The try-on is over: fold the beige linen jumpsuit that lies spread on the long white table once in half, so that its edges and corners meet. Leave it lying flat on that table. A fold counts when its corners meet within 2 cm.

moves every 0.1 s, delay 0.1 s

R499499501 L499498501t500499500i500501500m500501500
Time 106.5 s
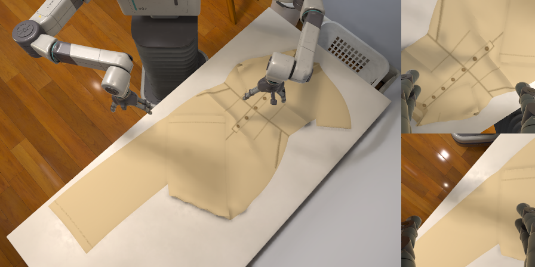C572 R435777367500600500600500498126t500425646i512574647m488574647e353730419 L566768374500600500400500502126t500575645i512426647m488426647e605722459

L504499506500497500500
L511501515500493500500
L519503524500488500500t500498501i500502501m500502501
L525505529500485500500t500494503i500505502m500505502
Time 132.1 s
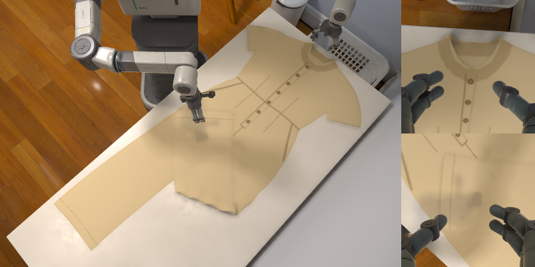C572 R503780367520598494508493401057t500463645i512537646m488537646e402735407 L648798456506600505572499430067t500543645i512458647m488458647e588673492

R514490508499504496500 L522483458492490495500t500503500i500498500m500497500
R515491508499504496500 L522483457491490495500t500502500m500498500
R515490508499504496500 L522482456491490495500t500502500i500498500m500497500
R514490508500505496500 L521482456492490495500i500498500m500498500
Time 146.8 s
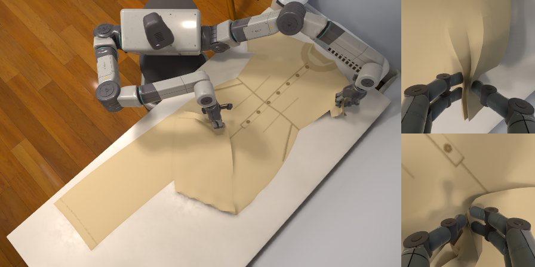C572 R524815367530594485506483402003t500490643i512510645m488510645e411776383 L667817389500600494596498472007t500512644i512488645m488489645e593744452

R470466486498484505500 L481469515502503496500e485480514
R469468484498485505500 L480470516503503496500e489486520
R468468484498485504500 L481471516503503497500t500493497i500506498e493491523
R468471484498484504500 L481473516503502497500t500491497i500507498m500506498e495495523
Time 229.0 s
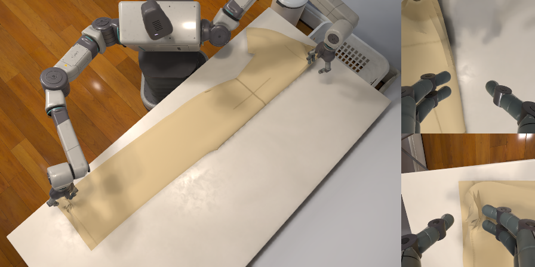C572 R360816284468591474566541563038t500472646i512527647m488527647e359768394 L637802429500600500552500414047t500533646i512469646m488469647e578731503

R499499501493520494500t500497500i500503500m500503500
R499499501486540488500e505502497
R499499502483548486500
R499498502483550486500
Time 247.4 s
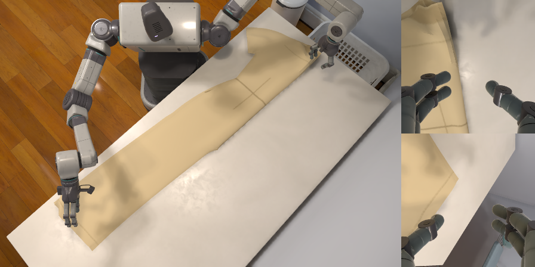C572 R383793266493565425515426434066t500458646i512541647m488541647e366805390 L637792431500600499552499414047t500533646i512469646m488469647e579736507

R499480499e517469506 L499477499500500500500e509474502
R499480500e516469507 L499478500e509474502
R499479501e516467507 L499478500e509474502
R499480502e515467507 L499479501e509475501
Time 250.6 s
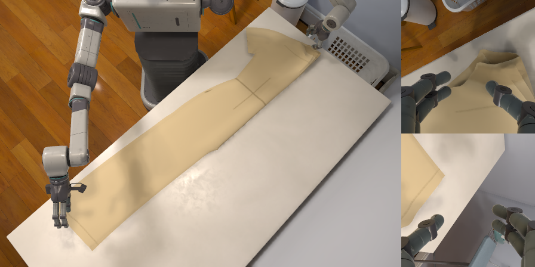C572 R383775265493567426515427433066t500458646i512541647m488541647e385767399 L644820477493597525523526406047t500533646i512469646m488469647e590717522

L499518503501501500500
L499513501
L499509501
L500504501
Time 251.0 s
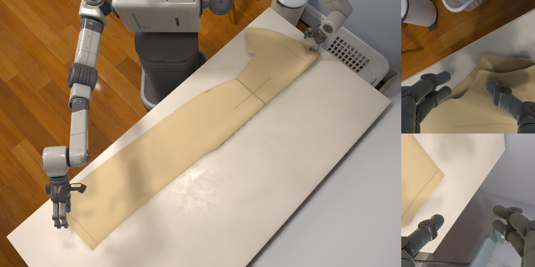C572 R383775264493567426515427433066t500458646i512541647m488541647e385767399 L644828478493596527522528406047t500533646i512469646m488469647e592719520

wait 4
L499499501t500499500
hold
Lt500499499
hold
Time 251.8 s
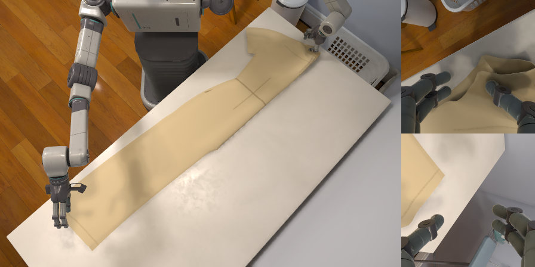C572 R382775265493567426515427433066t500458646i512541647m488541647e385767399 L644829479493596526522527406046t500532645i512469646m488469647e593720519

hold
L499499501
hold
Lt500501501
hold
hold
L499499501
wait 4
L505499504
L510499507
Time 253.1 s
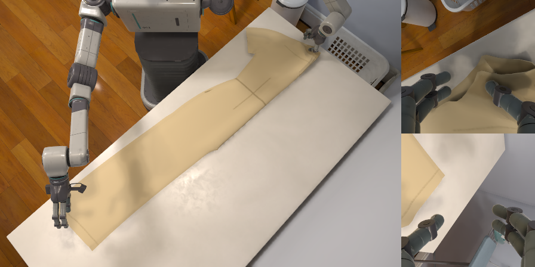C572 R382775265493567426515427433066t500458646i512541647m488541647e385767399 L644829479493596526522527406046t500532646i512469646m488469647e593720519

L511499508
L510499508
L507499506
L505498505
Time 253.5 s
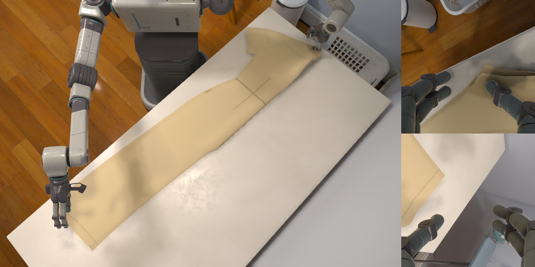C572 R382775265493567426515427433066t500458646i512541647m488541647e385767399 L649829481493596526522527406046t500532646i512469646m488469647e594721519

L502495503
L501490502
L499483501
L499477500
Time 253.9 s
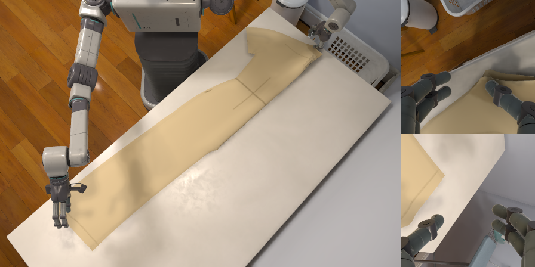C572 R383775265493567426515427433066t500458646i512541647m488541647e385767399 L650827482493596527522527406047t500533646i512469646m488469647e593721519

L499475499499499499500e495494504
L500476497497498499500e495496506
L502477491496497499500e497497503
L504477485496497498500e499498499
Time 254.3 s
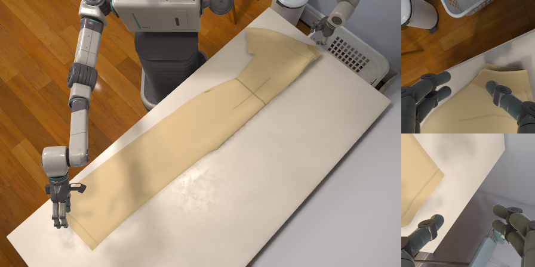C572 R382775265493567426515427433066t500458646i512541647m488541647e385766399 L650818481494597524524525406047t500533646i512469646m488469647e590718522

L506476477496497498500
L508474472495497498500
L509474467495497498500
L510473464495497498500
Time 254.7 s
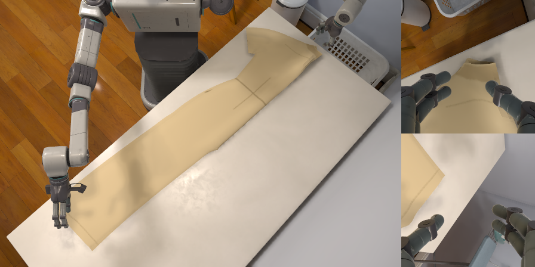C572 R382775264493567426515427433066t500458646i512541647m488541647e385767399 L653808470496598517529518406047t500533646i512469646m488469647e590717521

L511472458495497498500
L511474459496498499500
L507483473497498499500
L502493492
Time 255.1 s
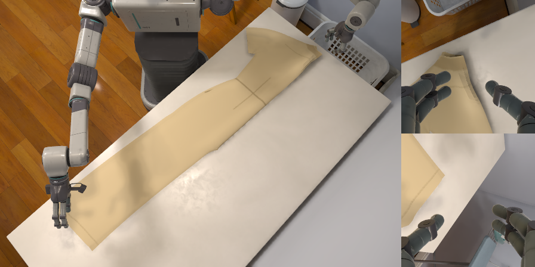C572 R383775264493567426515427433066t500458646i512541647m488541647e385767399 L658797453497599511532512406047t500533646i512469646m488469647e595717513

hold
hold
R499499502 L493506504499509500500m500499500
L487514506499517500500t500501500
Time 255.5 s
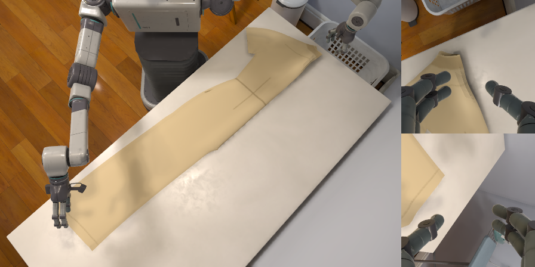C572 R382775265493567426515427433066t500458646i512541647m488541647e385767399 L658797452497599510532511406047t500533646i512469646m488469647e595717512

L484516508499520500500
L485515508498520500500i500498501m500498500e497508513
L486515508498520501500t500501500
L487515506498520501500t500502500i500498500
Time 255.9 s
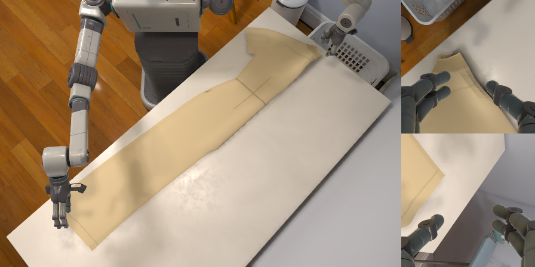C572 R383775264494567426515427433066t500458646i512541647m488541647e385767399 L652805455500600508503508400049t500533646i512468647m488468647e593719518

L489514505498519500500
L490514506499519500500i500499500m500498500
L490514505499520500500i500499500
L491514505498520501500t500501500i500498500
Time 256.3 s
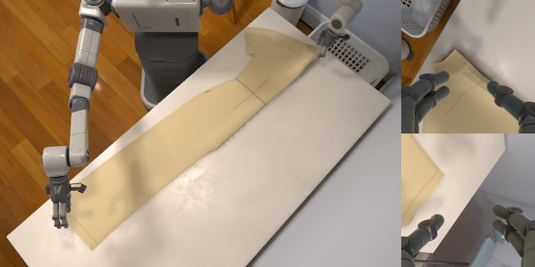C572 R383775264493567426515427433066t500458646i512541647m488541647e385767399 L648811457501600506475507403051t500535646i512466647m488466647e591721523

L493514505498520501500
L494512503498520500500t500502500m500498500
L495512502499519500500
L497512502499518500500m500499500e503511503
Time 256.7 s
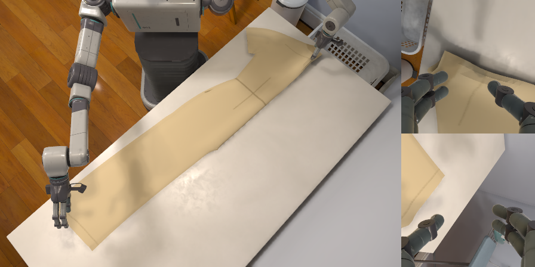C572 R383775265493567426515427433066t500458646i512541647m488541647e385767399 L645818458502600503447504415054t500536646i512465647m488465647e591724526

R499499502 L498512502499513500500
L499511501499507500500
L499511501
L500511500
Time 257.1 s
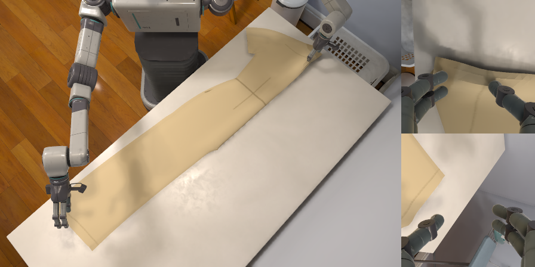C572 R383775265493567426515427433066t500458646i512541647m488541647e385767399 L645824458502600502434503425055t500537646i512465647m488464647e591727527

L500511500
L500510500
L501509500
L501508499
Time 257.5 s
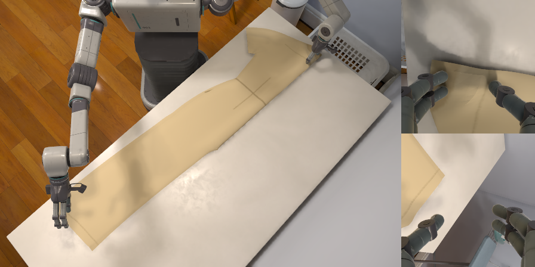C572 R383775265493567426515427433066t500458646i512541647m488541647e385767399 L645829458502600502434503425055t500537646i512465647m488464647e593729526

L501505499
hold
hold
hold
L499498501
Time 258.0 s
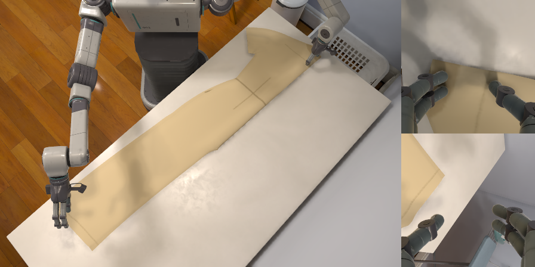C572 R383775265493567426515427433066t500458646i512541647m488541647e385767399 L646831458502600502434503425055t500537646i512465647m488464647e594730525

L499494501
L499487501
L499481501
L499478500
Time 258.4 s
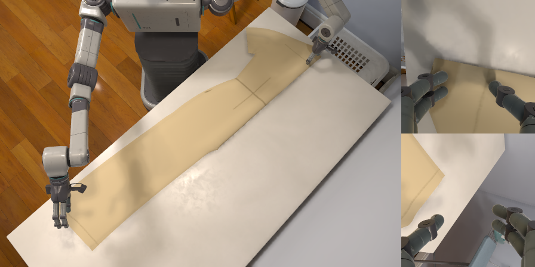C572 R383775265493567426515427433066t500458646i512541647m488541647e385767399 L646828458502600502434503425055t500537646i512465647m488464647e593729525

L500477500500497500500t500501500i500499500m500499500e498497501
L501475500500494500500
L503473497500490500500t500502500i500497500m500497500
L505472494500485501500t500502500m500498500
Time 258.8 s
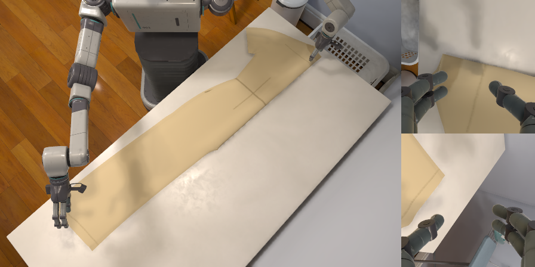C572 R383775265493567426515427433066t500458646i512541647m488541647e385767399 L646819457502600502439503421057t500538646i512464647m488464647e591727527

L508469489499482501500t500503500i500497500m500497500
L511468486499482500500
L515465482499482500500t500503500i500497500m500497500
L517465479499482500500e512499479
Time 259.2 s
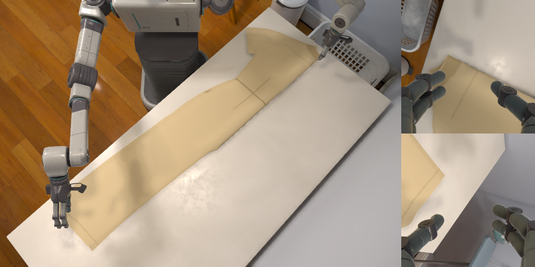C572 R383775265493567426515427433066t500458646i512541647m488541647e385767399 L650806452501600502461502408062t500540646i512461647m488461647e592723523

L519462476499481500500t500503500i500496500m500496500
L521460474499481500500m500497500
L517468479499486500500t500502500
L507484490
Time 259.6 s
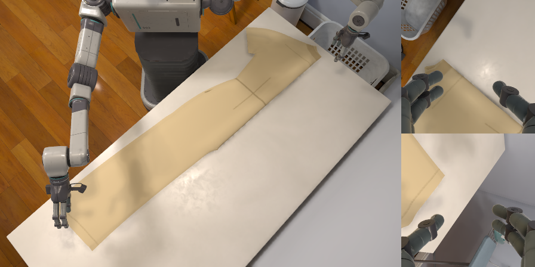C572 R383775264493567426515427433066t500458646i512541647m488541647e385767399 L659790441500600500487500401068t500543646i512458647m488458647e597722514

hold
L499498502500500500500
hold
hold
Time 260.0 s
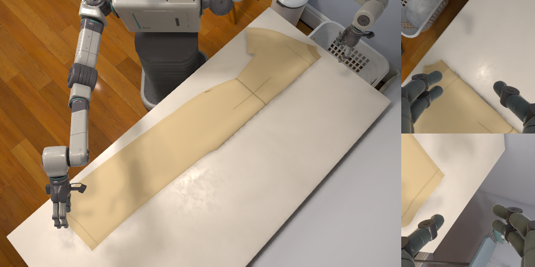C572 R383775265493567426515427433066t500458646i512541647m488541647e385767399 L660788440500600500490500401069t500544646i512457647m488457647e598721511

hold
hold
hold
hold
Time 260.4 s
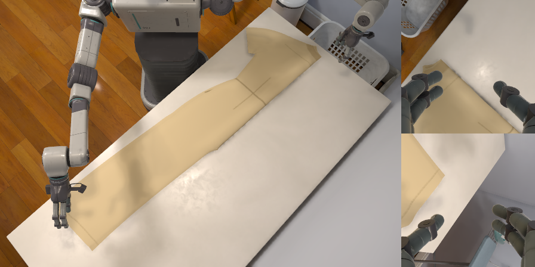C572 R383775265493567426515427433066t500458646i512541647m488541647e385767399 L660789439500600500490500401069t500544646i512457647m488457647e598722511

hold
hold
hold
hold
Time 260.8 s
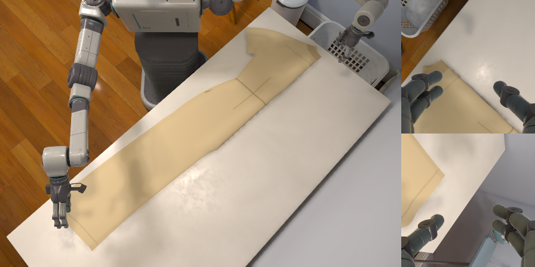C572 R383775265493567426515427433066t500458646i512541647m488541647e385767399 L660789439500600500490500401069t500544646i512457647m488457647e598722511

done
